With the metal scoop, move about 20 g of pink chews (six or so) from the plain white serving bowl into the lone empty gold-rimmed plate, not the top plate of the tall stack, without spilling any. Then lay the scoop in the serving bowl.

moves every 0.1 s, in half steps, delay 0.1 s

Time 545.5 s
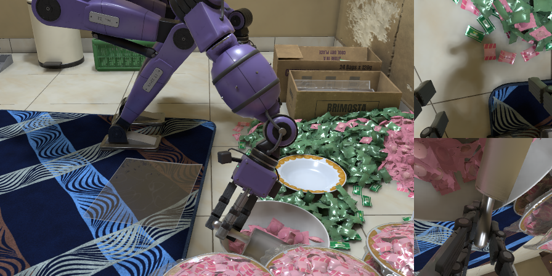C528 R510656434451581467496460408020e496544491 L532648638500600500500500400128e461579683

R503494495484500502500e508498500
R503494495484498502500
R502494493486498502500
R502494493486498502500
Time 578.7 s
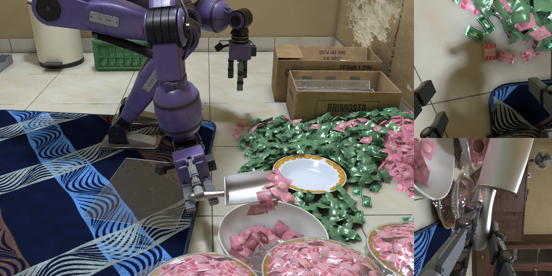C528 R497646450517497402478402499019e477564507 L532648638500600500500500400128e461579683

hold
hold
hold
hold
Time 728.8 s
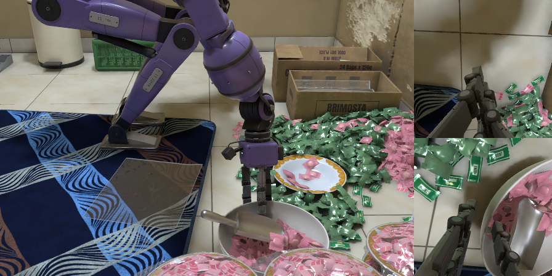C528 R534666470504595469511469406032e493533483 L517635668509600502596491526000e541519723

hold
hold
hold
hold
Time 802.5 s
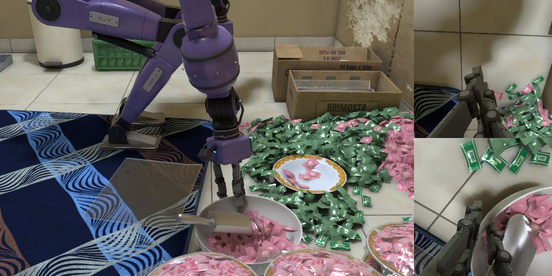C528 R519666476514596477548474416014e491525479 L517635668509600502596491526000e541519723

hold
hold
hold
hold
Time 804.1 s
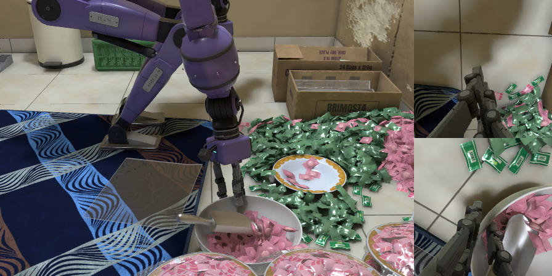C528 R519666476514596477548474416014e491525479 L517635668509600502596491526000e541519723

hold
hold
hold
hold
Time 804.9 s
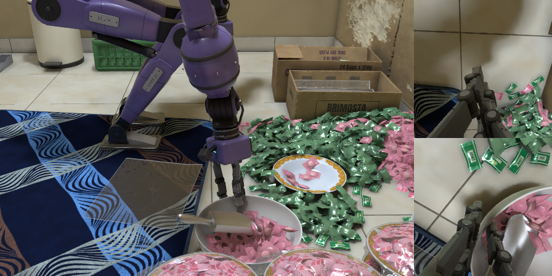C528 R519666476514596477548474416015e491525479 L517635668509600502596491526000e541519723

hold
hold
hold
hold
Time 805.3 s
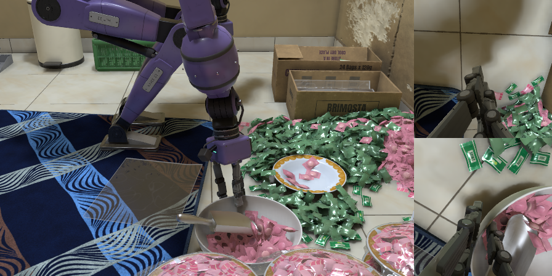C528 R519666476514596477548474416015e491525479 L517635668509600502596491526000e541519723

hold
hold
hold
hold
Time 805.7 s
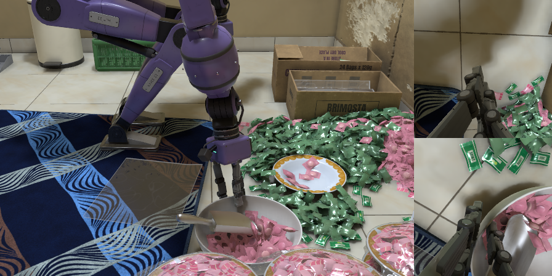C528 R519666476514596477548474416015e491525479 L517635668509600502596491526000e541519723

hold
hold
hold
hold
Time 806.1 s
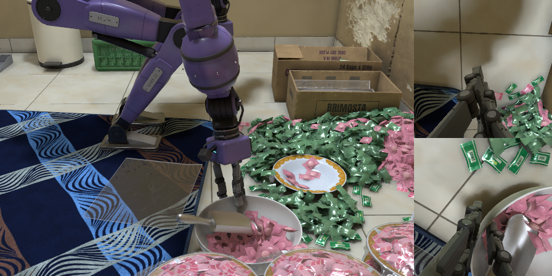C528 R519666476514596477548474416015e491525479 L517635668509600502596491526000e541519723

hold
hold
hold
hold
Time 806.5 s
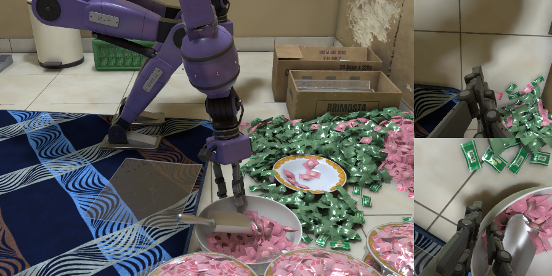C528 R519666476514596477548474416015e491525479 L517635668509600502596491526000e541519723

hold
hold
hold
hold
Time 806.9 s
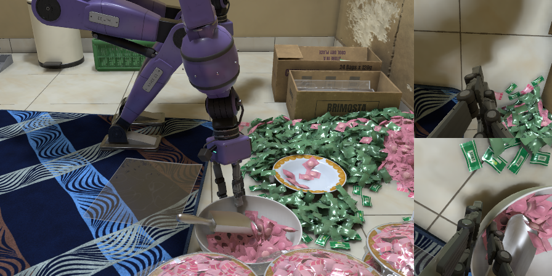C528 R519666476514596477548474416015e491525479 L517635668509600502596491526000e541519723

hold
hold
hold
hold
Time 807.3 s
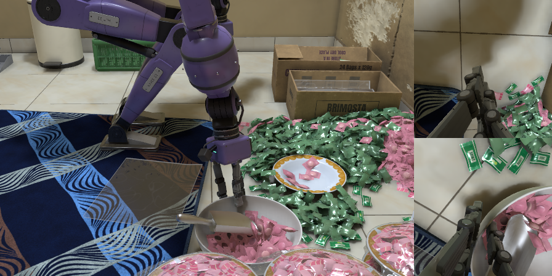C528 R519666476514596477548474416015e491525479 L517635668509600502596491526000e541519723

hold
hold
hold
hold
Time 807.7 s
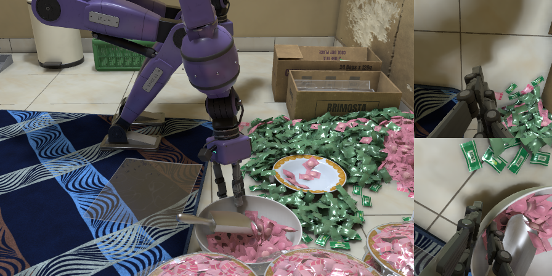C528 R519666476514596477548474416015e491525479 L517635668509600502596491526000e541519723

hold
hold
hold
hold
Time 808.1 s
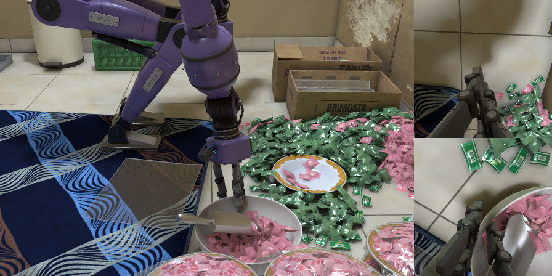C528 R519666476514596477548474416015e491525479 L517635668509600502596491526000e541519723

hold
hold
hold
hold
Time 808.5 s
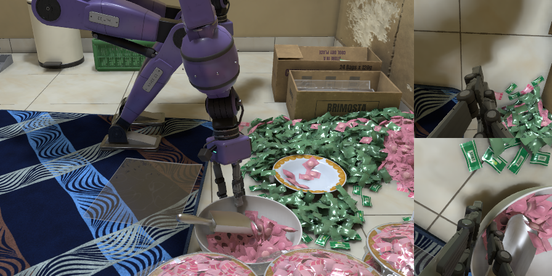C528 R519666476514596477548474416015e491525479 L517635668509600502596491526000e541519723

hold
hold
hold
hold
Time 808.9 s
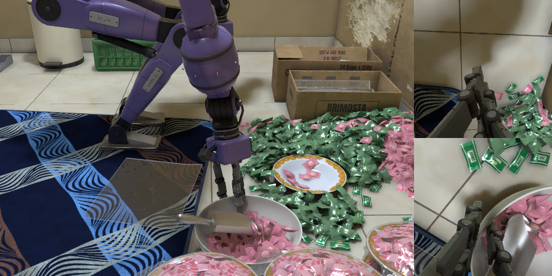C528 R519666476514596477548474416015e491525479 L517635668509600502596491526000e541519723

hold
hold
hold
hold
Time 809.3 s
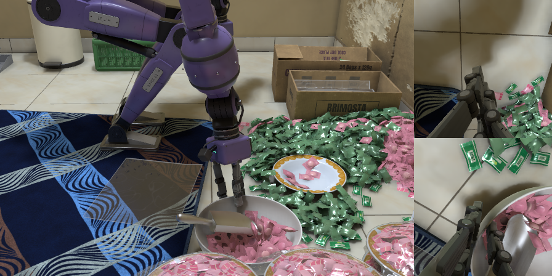C528 R519666476514596477548474416015e491525479 L517635668509600502596491526000e541519723

hold
hold
hold
hold
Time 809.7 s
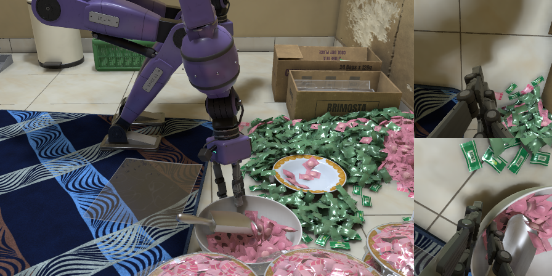C528 R519666476514596477548474416015e491525479 L517635668509600502596491526000e541519723

hold
hold
hold
hold
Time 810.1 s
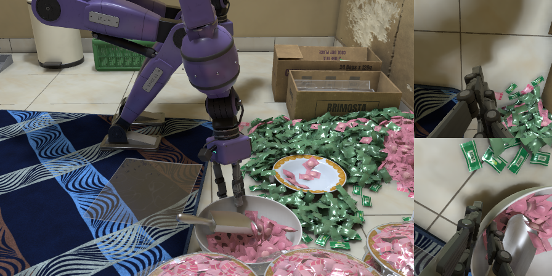C528 R519666476514596477548474416015e491525479 L517635668509600502596491526000e541519723

hold
hold
hold
hold
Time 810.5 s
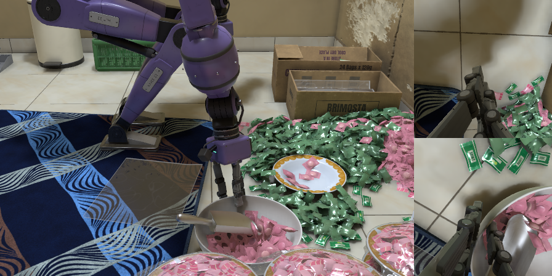C528 R519666476514596477548474416015e491525479 L517635668509600502596491526000e541519723

hold
R498502501500500500493
hold
hold
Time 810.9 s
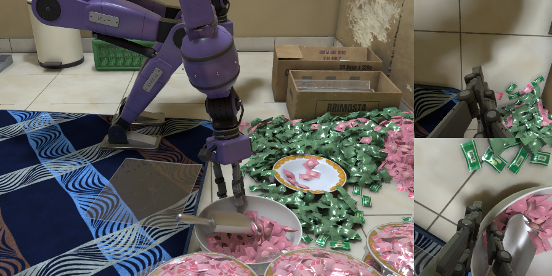C528 R519666476514596477547474416015e491525479 L517635668509600502596491526000e541519723

R501502502500498500500
hold
R503502505
R502502506502496501500
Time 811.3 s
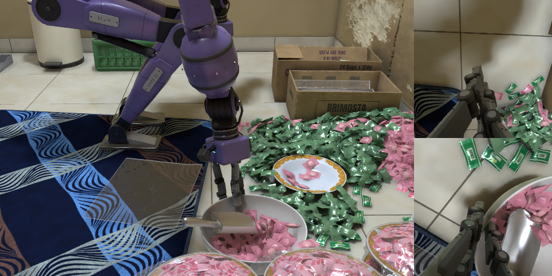C528 R519666476513596477547473416009e490525479 L517635668509600502596491526000e541519723

R497502505502490501497
R491502506500484500500
R486502508500478500504
R484502510502472501500
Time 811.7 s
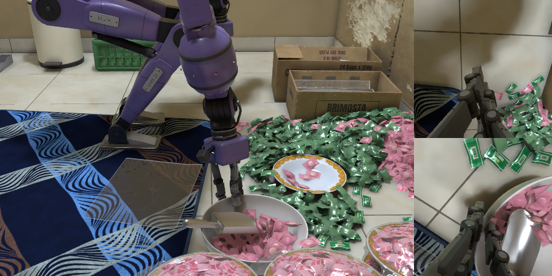C528 R518666476515596477552473419009e490525479 L517635668509600502596491526000e541519723

R482502509502468501500
R479500507501470502500
R477502508501470502500
R477502508500470500500
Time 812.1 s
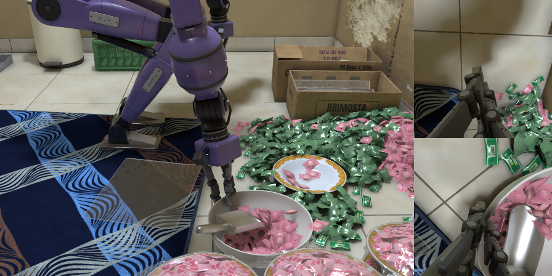C528 R514666477519596481567473431006e486524478 L517635668509600502596491526000e541519723

R479502507500472500500
R481500507501476502500
R487500505501482502500
R491500504
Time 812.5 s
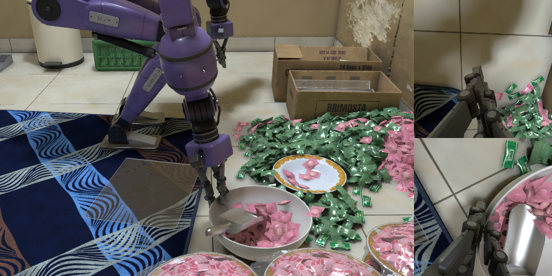C528 R510666477522596485579473445006e482524478 L517635668509600502596491526000e541519723

R495502503500504500500
R497500505502512499500
R497500505502516501500e508500500
R497500503501512502526
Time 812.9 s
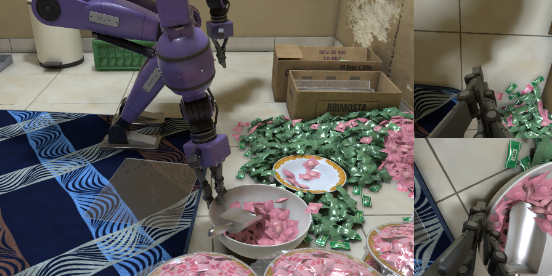C528 R509666477522596485578473444004e481524478 L517635668509600502596491526000e541519723

R499500502500506500500
hold
hold
hold
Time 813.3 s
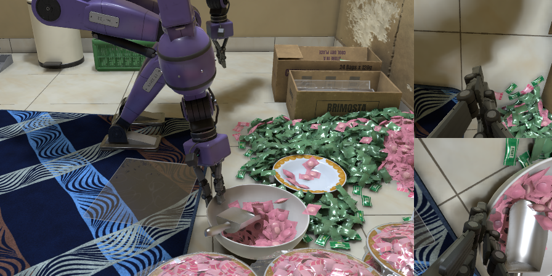C528 R508666478520597484574474439003e482524478 L517635668509600502596491526000e541519723

hold
R498502499
hold
R500496500
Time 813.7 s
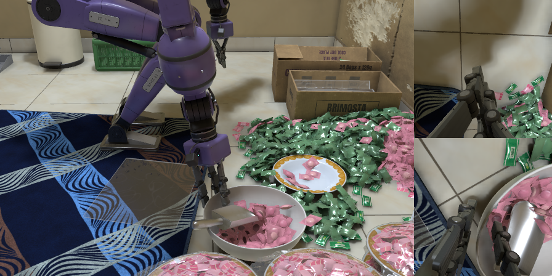C528 R508666478521596484575474439032e482524478 L517635668509600502596491526000e541519723

R499486502
R497476503
R493466506
R492456508
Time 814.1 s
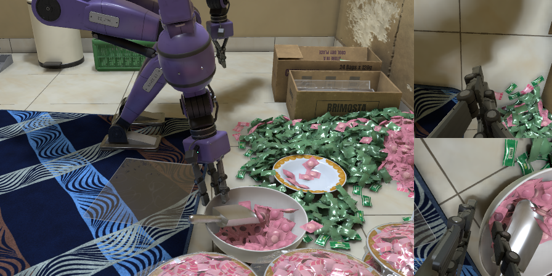C528 R508663478521596484575474439032e482521477 L517635668509600502596491526000e541519723

R490450509e509452487
R495450505500500500513
R509458496
R528466489500500500528
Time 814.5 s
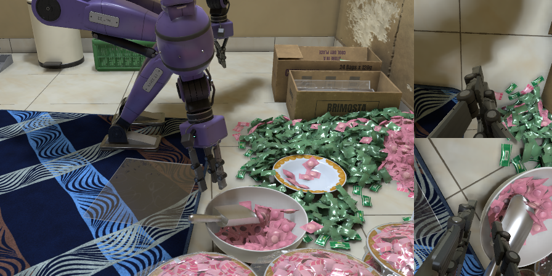C528 R506653480521596483575474439032e483511474 L517635668509600502596491526000e541519723

R541474483
R546478480500500500538
R546484480
R541490483500500500508
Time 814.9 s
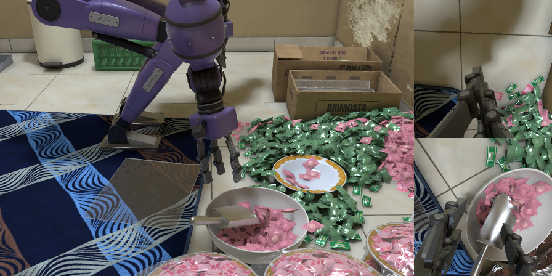C528 R514646476521596483575473439072e488504474 L517635668509600502596491526000e541519723

R528496489
R516498492
hold
hold
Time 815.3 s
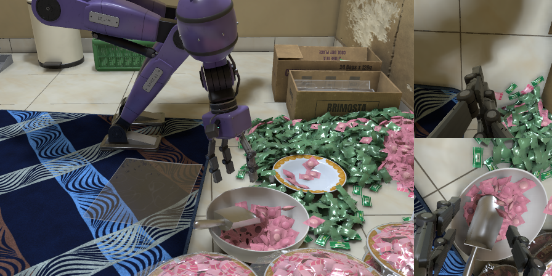C528 R521645474521596484575474439080e491503474 L517635668509600502596491526000e541519723

hold
hold
hold
hold
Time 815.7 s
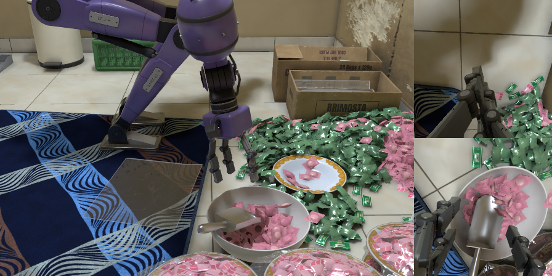C528 R521645474521596483575473439080e491503474 L517635668509600502596491526000e541519723

hold
hold
hold
hold
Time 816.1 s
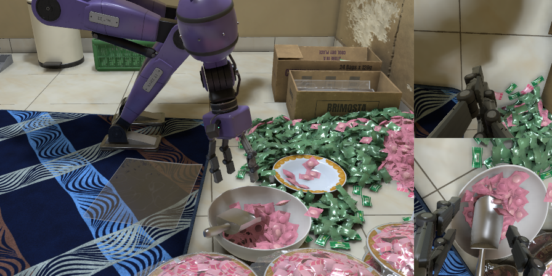C528 R521645474521596483575473439080e491503474 L517635668509600502596491526000e541519723

hold
hold
hold
hold
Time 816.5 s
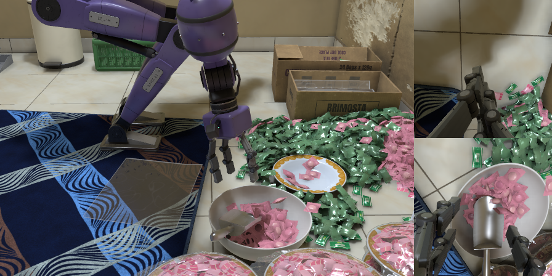C528 R521645474521596483575473439080e491503474 L517635668509600502596491526000e541519723

hold
hold
hold
hold
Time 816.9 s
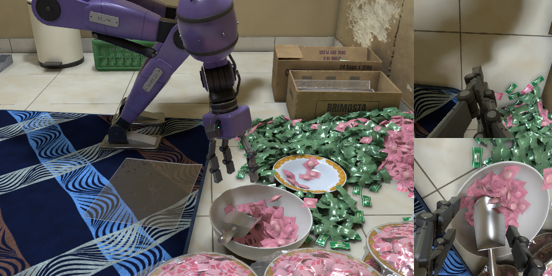C528 R521645474521596483575473439080e491503474 L517635668509600502596491526000e541519723

hold
hold
hold
hold
